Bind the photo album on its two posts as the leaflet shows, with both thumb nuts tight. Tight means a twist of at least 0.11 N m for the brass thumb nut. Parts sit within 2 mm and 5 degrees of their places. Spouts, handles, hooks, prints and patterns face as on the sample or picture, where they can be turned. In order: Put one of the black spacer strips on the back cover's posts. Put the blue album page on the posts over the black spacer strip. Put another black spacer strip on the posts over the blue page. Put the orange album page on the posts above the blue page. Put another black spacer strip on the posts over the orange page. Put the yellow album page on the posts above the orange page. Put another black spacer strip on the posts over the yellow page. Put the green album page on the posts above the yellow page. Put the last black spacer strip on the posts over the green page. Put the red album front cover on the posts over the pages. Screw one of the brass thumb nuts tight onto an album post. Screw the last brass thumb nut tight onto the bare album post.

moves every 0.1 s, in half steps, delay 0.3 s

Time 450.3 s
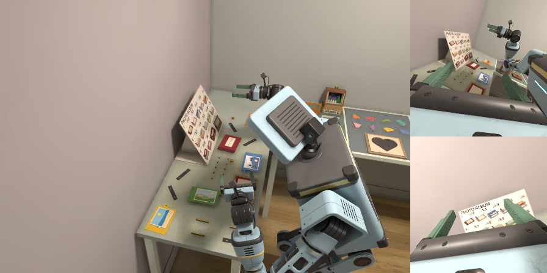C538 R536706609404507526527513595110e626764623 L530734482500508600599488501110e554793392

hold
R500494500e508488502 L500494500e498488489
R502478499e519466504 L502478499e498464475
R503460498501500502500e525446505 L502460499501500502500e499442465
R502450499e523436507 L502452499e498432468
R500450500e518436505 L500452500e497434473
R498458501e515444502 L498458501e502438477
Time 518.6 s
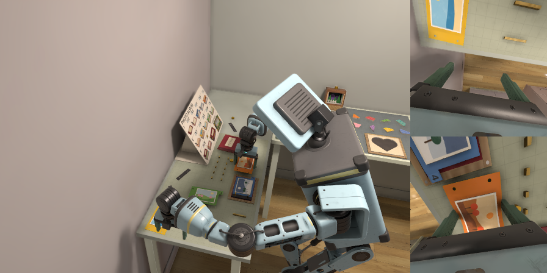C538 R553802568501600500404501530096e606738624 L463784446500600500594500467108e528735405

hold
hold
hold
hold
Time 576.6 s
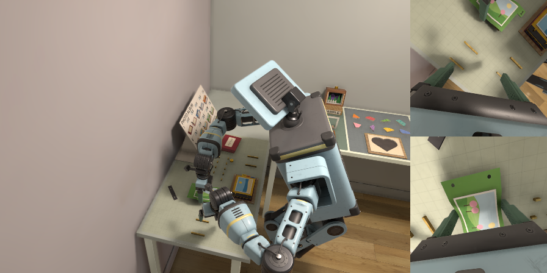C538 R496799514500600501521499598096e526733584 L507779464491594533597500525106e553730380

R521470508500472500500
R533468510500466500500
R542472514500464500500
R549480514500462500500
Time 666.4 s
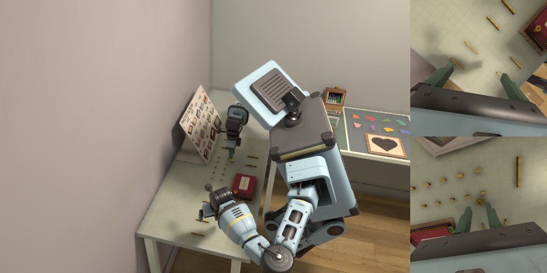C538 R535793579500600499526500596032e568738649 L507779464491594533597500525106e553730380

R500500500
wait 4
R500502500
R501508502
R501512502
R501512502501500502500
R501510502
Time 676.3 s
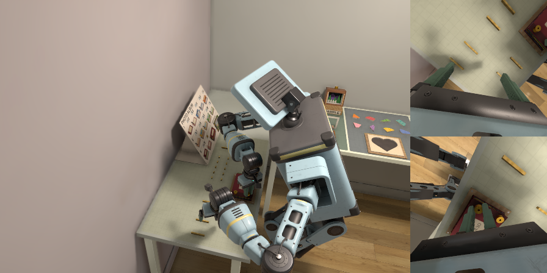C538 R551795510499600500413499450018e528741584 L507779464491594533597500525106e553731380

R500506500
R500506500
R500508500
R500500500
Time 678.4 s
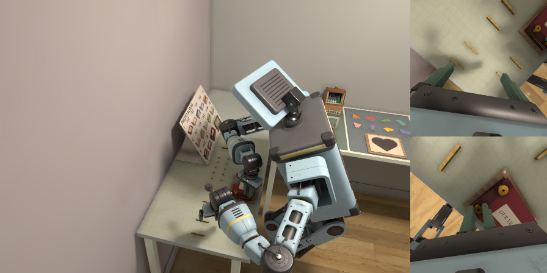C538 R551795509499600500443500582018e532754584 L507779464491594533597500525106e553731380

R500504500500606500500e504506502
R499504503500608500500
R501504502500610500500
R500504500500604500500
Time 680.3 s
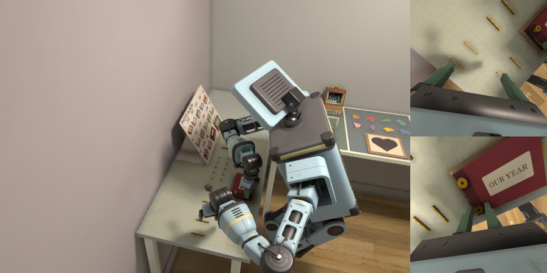C538 R551795510500600500542500591027e530749584 L507779464491594533597500525106e553731380

R500500500500392500500
R499498498500390500500
R500500500500392500500
R500500500498392501500
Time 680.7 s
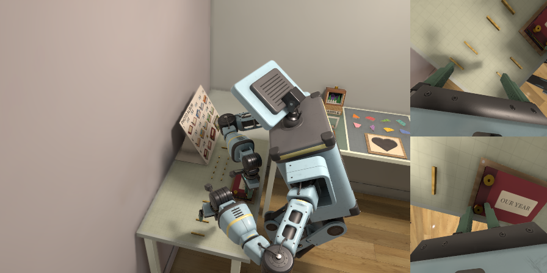C538 R551795510500600500454500589027e528740584 L507779464491594533597500525106e553731380

R500500500500392500500
R500500500500392500500
R500500500500392500500e496472498
R500500500500392500500
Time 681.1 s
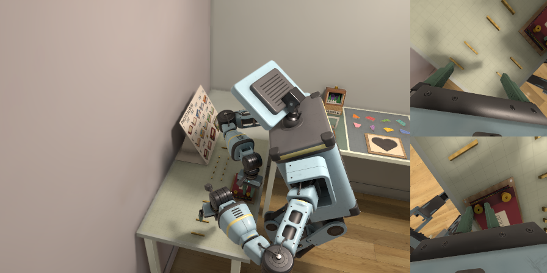C538 R551795510500600500407500537027e527737583 L507779464491594533597500525106e553731380

R499500498500392500500
R500500500500392500500
R500498500500392500500
R500498500500392500500
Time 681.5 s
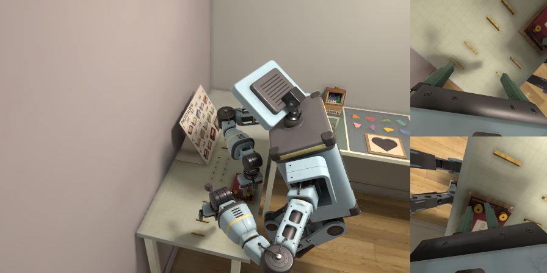C538 R551795510500600500414500449027e526730582 L507779464491594533597500525106e553730380

R500500500500394500500
R500500500500392500500
R500500500500390500500e498478494
R500500500500392500500
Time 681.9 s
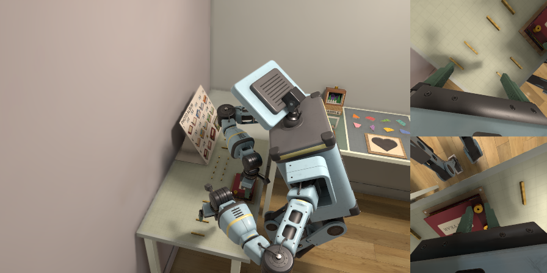C538 R551795510500600500469499405027e526727582 L507779464491594533597500525106e553730380

R500500500501394502500
R500500500501392502500
R500500500500392500500
R500500500500392500500
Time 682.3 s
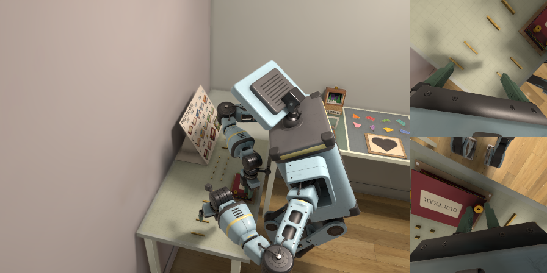C538 R551795510500600499556500417027e525723581 L507779464491594533597500525106e553731380

R500500500500392500500
R500500500500400500500e502484492
R499500498500438500500
R499500498500478500500
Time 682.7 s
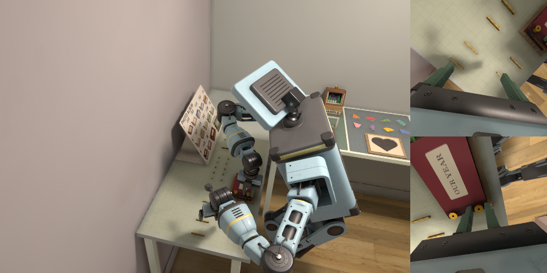C538 R551795510500600499599500484027e525720580 L507779464491594533597500525106e553731380

hold
hold
R500500500500516500485
R500502500500536500500
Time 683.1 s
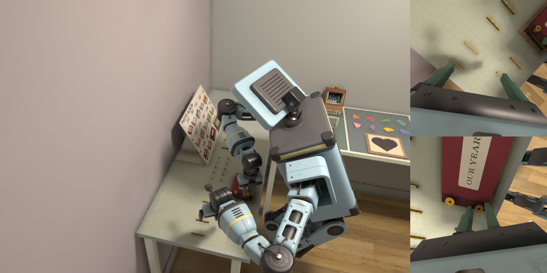C538 R551795509500600500598500522027e525719580 L507779464491594533597500525106e553730380

R500502500500568500500
R498502501500596500500
R498502501500608500500
R498502501500612500500
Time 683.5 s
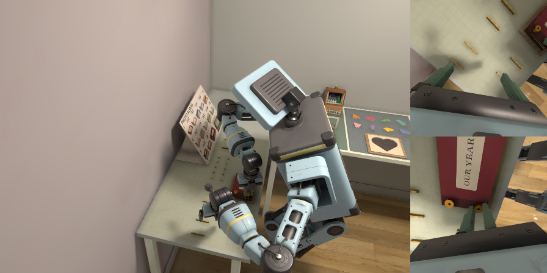C538 R551795509500600500600500503018e525720580 L507779464491594533597500525106e553730380

R500502500500612500500e499512503
R500502500500612500500
R500502500500610500500
R500502500500610500500
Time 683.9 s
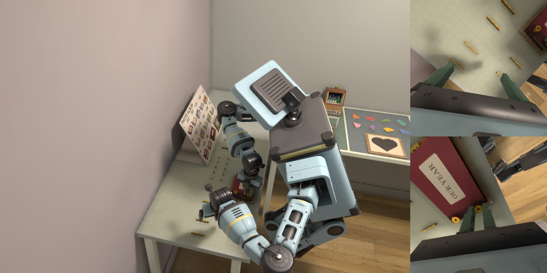C538 R551795510500600500571500430018e525723581 L507779464491594533597500525106e553731380

R500502500499610498500
R500502500499612498500
R500502500500610500500
R500502500500610500500e501514502
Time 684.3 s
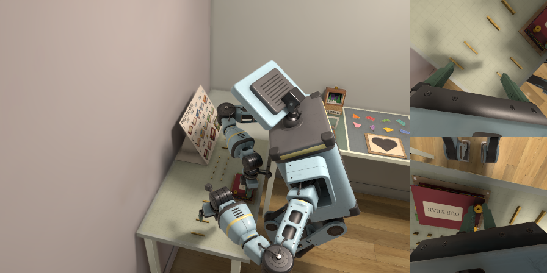C538 R551795510500600500497500400018e525727582 L507779464491594533597500525106e553731380

R500502500500610500500
R500502500500610500500
R500502500500612500500
R499502498500612500500
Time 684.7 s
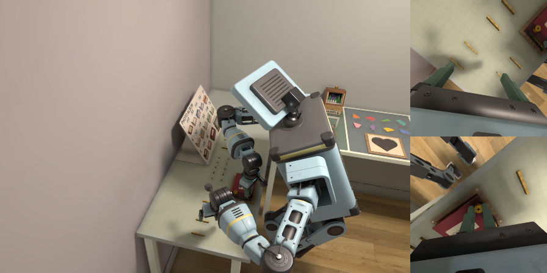C538 R551795510500600500424500435018e526730583 L507779464491594533597500525106e553731380

R499502498500610500500
R499502498498610501500
R499502498498612501500
R499502498500612500500
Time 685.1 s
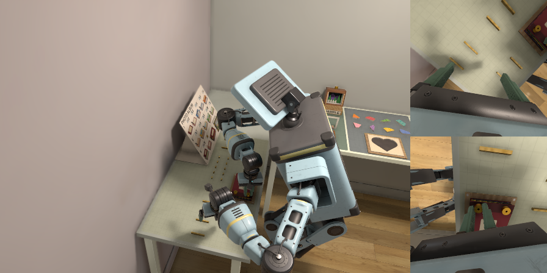C538 R551795510500600500400500502018e526734583 L507779464491594533597500525106e553731380

R497502499500610500500e506524506
R497502499498610501500
R498502501498612501500
R498502501500610500500
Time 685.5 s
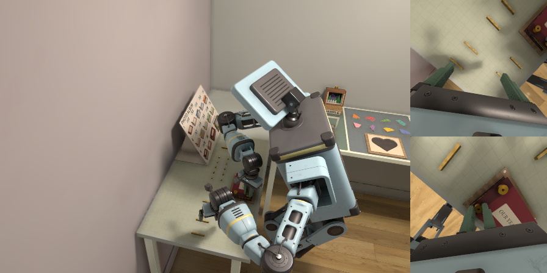C538 R551795510500600500435500576018e527740583 L507779464491594533597500525106e553731380

R498502501500610500500
R498502501500612500500e510528501
R498502501500612500500
R498502501500602500500
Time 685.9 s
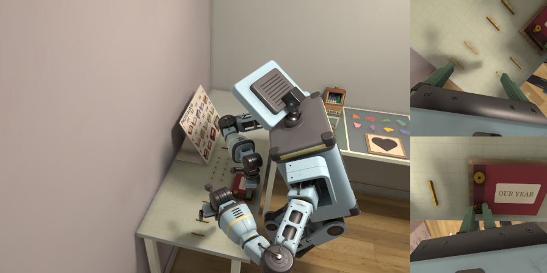C538 R551795510500600500521500598018e530748584 L507779464491594533597500525106e553731380

R498502501500564500500
R498502501500524500500
hold
hold
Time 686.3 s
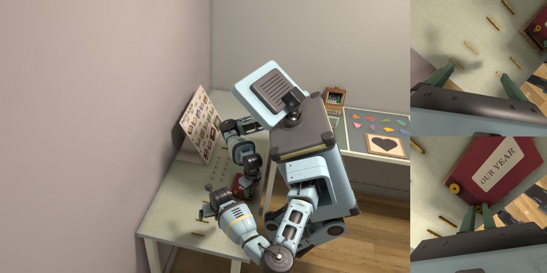C538 R551795510500600500583500556018e532754584 L507779464491594533597500525106e553731380

R498502501500484500510
R498502501500462500509
R498500501500432500500
R500498500500406500500
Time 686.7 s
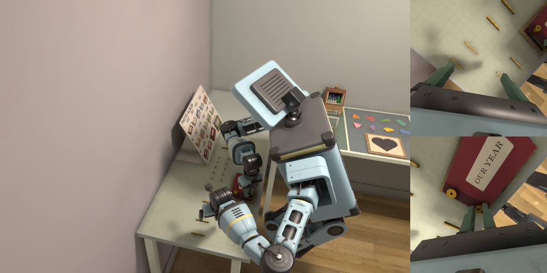C538 R551795510500600500585500552018e532753584 L507779464491594533597500525106e553731380

R502500499500394500500
R501500497500392500500
R500500500500392500500e488464500
R500498500500392500500
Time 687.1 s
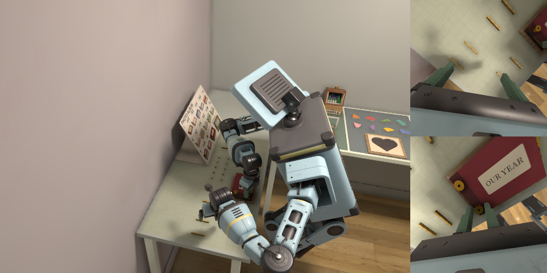C538 R551795510500600500544500590027e530748584 L507779464491594533597500525106e553731380

R500498500500392500500
R500500500500392500500
R500500500500392500500
R500500500500392500500
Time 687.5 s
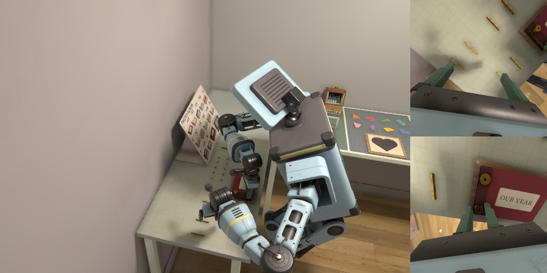C538 R551795510500600500465500594027e528741584 L507779464491594533597500525106e553731380

R499500498500392500500
R500500500500392500500
R500500500500392500500
R500500500500392500500e495472496
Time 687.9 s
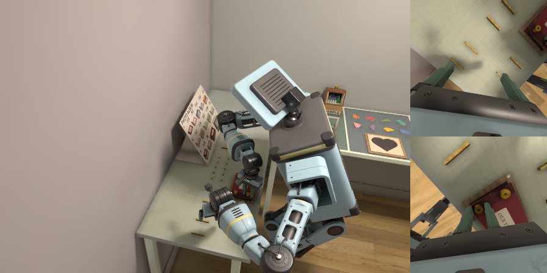C538 R551795510499600500408499539027e527736583 L507779464491594533597500525106e553731380

R500500500500392500500
R500498500500392500500
R500498500500392500500
R500500500502392499500
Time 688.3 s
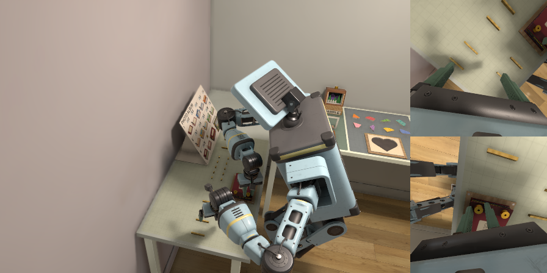C538 R551796510499600500408499460027e526731583 L507779464491594533597500525106e553731380

R500500500500392500500
R499500498500392500500
R500500500500392500500e498474494
R500500500500392500500
